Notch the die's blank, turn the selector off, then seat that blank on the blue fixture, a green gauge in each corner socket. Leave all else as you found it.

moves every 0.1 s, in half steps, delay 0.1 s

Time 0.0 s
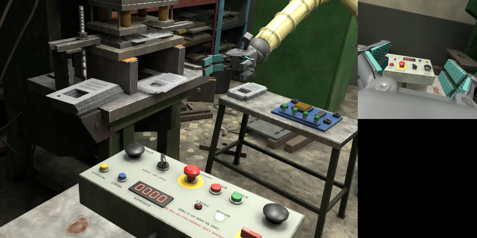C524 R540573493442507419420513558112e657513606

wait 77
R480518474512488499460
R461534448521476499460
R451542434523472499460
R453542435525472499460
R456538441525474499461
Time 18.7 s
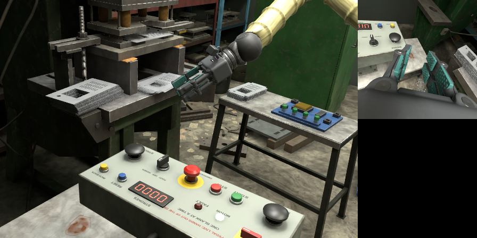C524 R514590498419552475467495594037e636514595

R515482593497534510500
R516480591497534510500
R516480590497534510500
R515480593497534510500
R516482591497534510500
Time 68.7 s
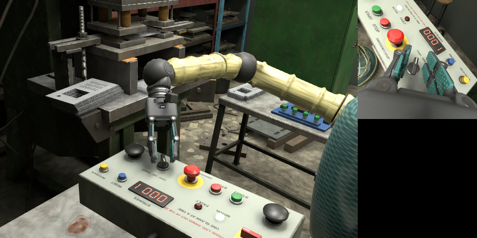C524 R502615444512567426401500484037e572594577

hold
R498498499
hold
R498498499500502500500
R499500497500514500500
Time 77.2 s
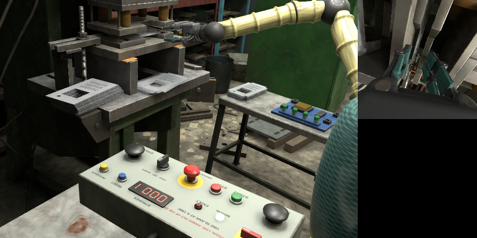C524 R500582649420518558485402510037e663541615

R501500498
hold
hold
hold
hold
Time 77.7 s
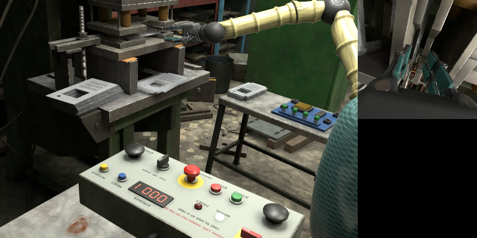C524 R500582649420518558485402510037e663541615

hold
hold
hold
hold
hold
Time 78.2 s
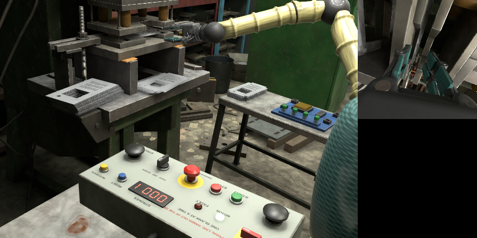C524 R500582649420518558485402510037e663541615

hold
hold
R473506517500500500480
R448512536
R435522543
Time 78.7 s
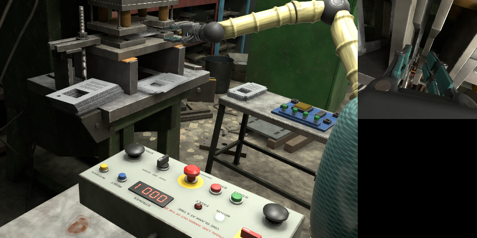C524 R499582651420518558485402510032e661541615

R441516539
R450510535
R456510529
R465510524
R468506522
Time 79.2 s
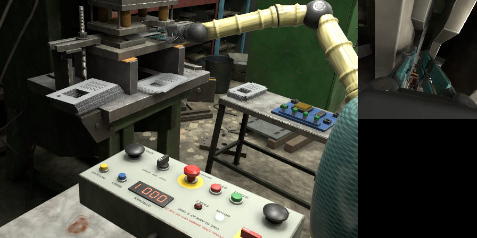C524 R482586662420518558485402511017e644548615

R469506520
R471506517
R484504510
R495500504
hold
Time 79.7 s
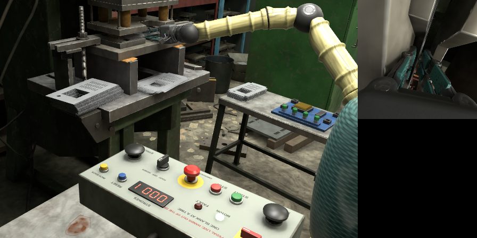C524 R476588667420518558485402511017e638550614

hold
hold
hold
hold
hold
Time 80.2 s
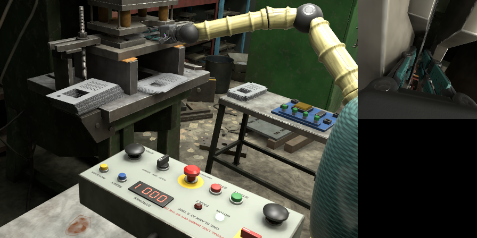C524 R476588667420518558485402511017e638550614

hold
R501494498503498504483
R501490498505498507500
R500490500506500510500
R501492498508500511500
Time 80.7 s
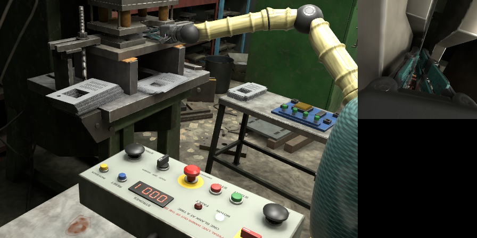C524 R476587667419515557488401508003e639552616

R509496491508500511500
R523488485507500513500
R546488468505500507500
R565492453503500504500
R574494444
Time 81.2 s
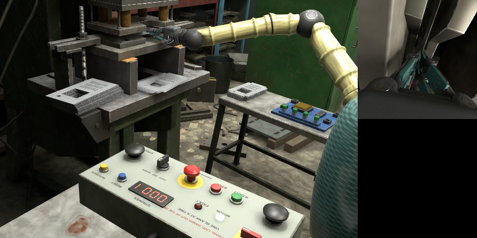C524 R481585663419504558497400502001e646556622

R573496446
R575496447
R575496447e568496513
R573498446e566498512
R572500447
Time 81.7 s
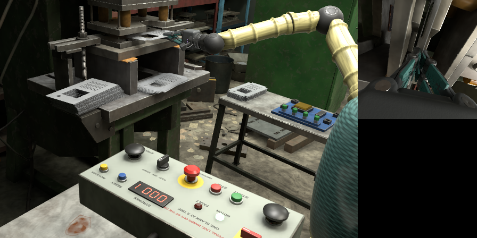C524 R502584648419503558497400502001e665552625

R570500448498500499500
R563500452495500493500
R557506455489500486500
R555508459484500478500
R554512461482500475500
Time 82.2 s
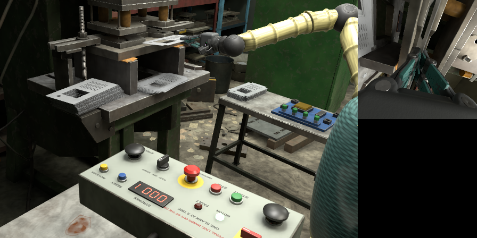C524 R520585635419510558491401506001e681548623

R551510463480500474500
R548512464481500472500
R545510465483500473500
R528504476488502485500
R509500491
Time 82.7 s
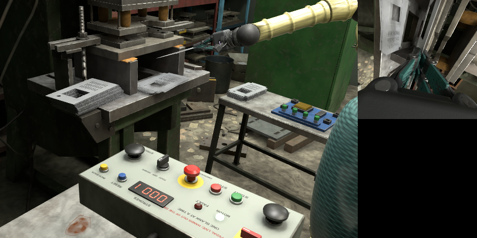C524 R535589624426541553466409523001e693534611

R500500500498500499500
hold
R501496498
hold
hold
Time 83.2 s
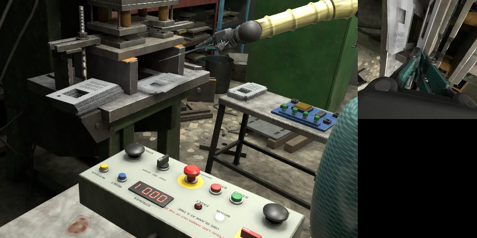C524 R535589624427543552465410525001e693533611

R500498500
R499498502
hold
hold
R501498498
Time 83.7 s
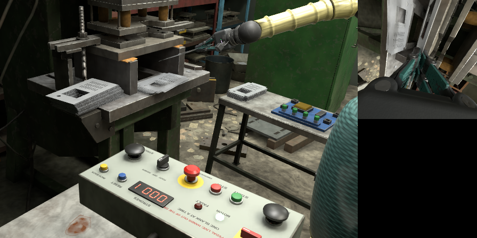C524 R535589625427543552465410525001e693534611

hold
hold
hold
hold
hold
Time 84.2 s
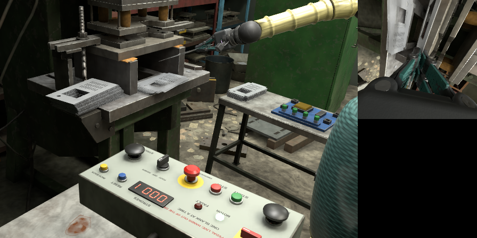C524 R535589624427543552465410525001e693534611

hold
hold
hold
hold
hold
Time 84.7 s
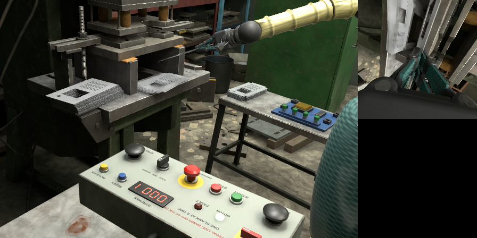C524 R535589624427543552465410525001e693534611

hold
hold
hold
hold
hold
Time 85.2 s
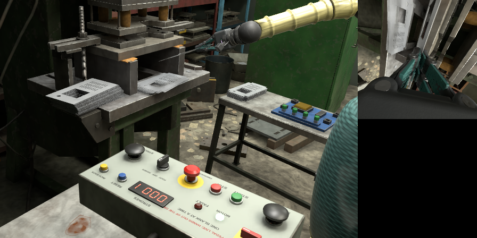C524 R535589624427543552465410525001e693534611

hold
hold
hold
hold
hold
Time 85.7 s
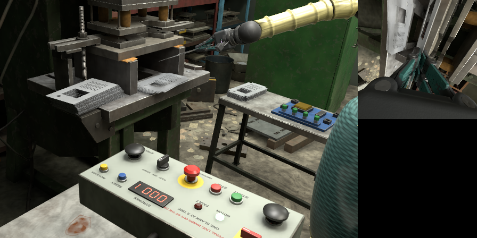C524 R535589624427543552465410525001e693534611

hold
hold
hold
hold
hold
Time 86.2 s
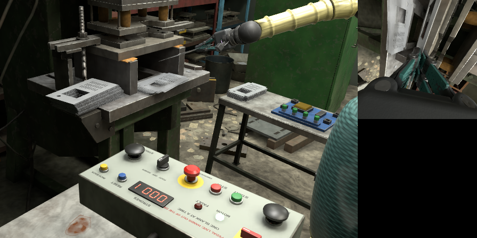C524 R535589624427543552465410525001e693534611

hold
hold
hold
hold
hold
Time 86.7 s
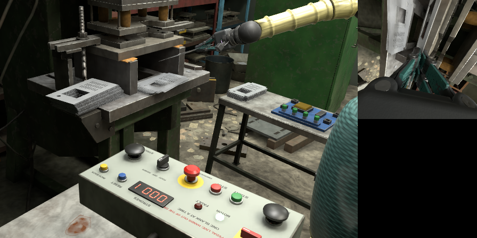C524 R535589624427543552465410525001e693534611

hold
hold
hold
hold
hold
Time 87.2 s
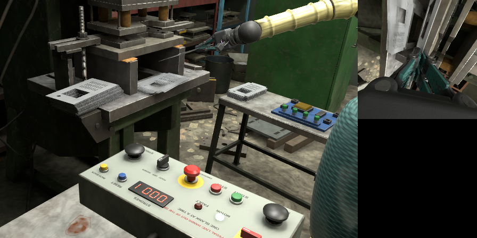C524 R535589624427543552465410525001e693534611

hold
hold
hold
hold
hold
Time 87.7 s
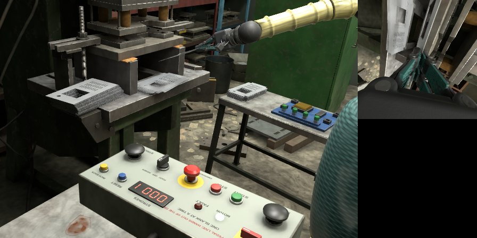C524 R535589624427543552465410525001e693534611

hold
hold
hold
hold
hold
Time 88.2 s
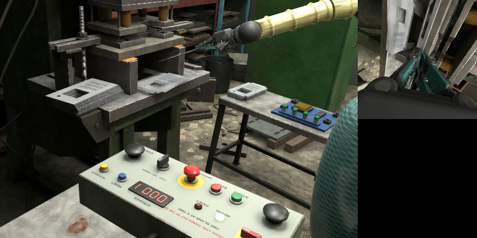C524 R535589624427543552465410525001e693534611

hold
hold
hold
hold
hold
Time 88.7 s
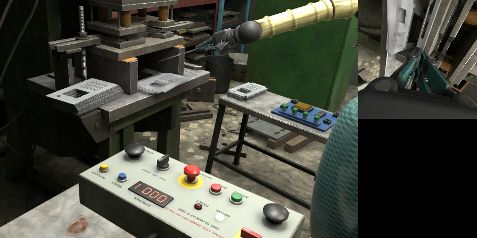C524 R535589624427543552465410525001e693534611

hold
hold
hold
hold
hold
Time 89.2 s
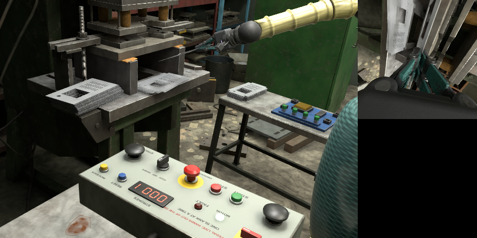C524 R535589624427543552465410525001e693534611

B500500499
B500500492
B500500481
R504496500501500503500 B500500468
B500500457
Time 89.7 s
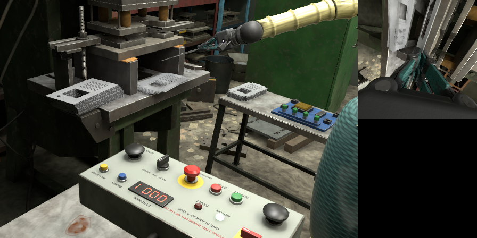C524 R541589629429543555466410527001e701534609

R504498500 B500500448
B500500439
B500500432
R502498501 B500500426
B499500425
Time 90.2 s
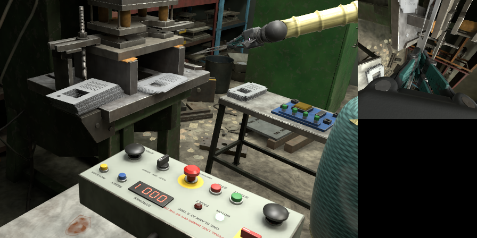C524 R577589651441543568472410532001e728534601

B499500424
B499500424
B499500428
B499500433
B499500441
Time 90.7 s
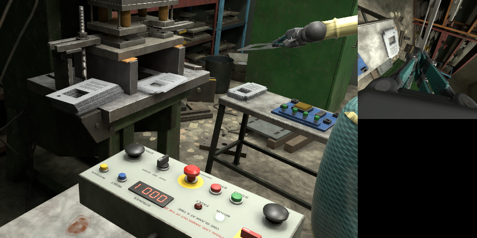C524 R634589669462543582482410539001e764534578

R496498498 B499500450
B499500460
R496498498 B499500471
B500500484
R494498499
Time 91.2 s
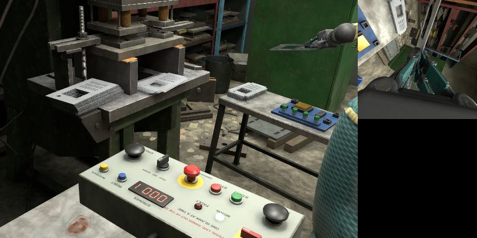C524 R671589671477543587490410541001e783534560

hold
hold
hold
hold
hold
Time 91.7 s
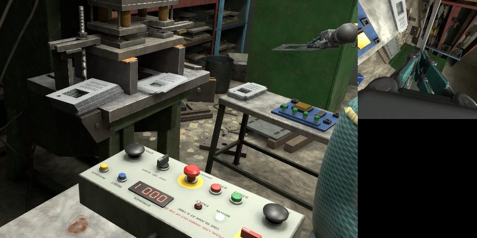C524 R672589671478543588490410542001e783534559

hold
hold
hold
hold
hold
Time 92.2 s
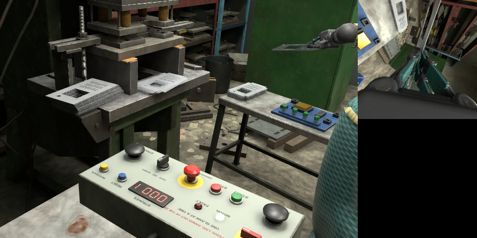C524 R672589671478543588490410542001e783534559

hold
hold
hold
hold
hold
